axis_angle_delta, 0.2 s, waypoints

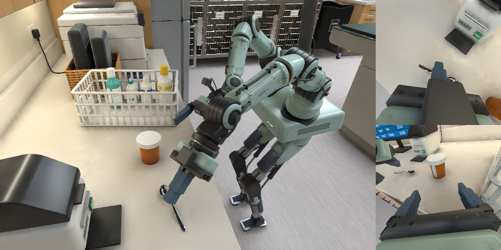R 474 312 52, 81 47 -36, 51 -86 2, 94. L 564 581 54, 61 39 -69, 54 -84 -1, 0. Camera 602 943 489, -17 -82 -55, -98 20 1

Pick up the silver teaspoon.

right position: 1.8 1.1 -1.6; rotation: 0.55 0.07 -0.83 2.5
left position: 1.5 1.3 -1.4; rotation: 0.40 -0.80 0.45 1.2
